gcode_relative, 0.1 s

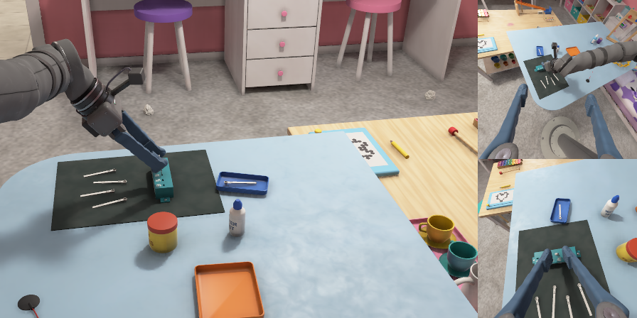R 666 -120 64, 61 -11 -79, -17 -98 0, 22. L 429 47 360, 42 -54 -73, -70 -70 11, 124. Camera 440 -1063 656, 33 79 -52, 93 -37 2

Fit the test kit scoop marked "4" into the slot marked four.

T1 G91 G1 X-9.4 Y1.9 Z15.8
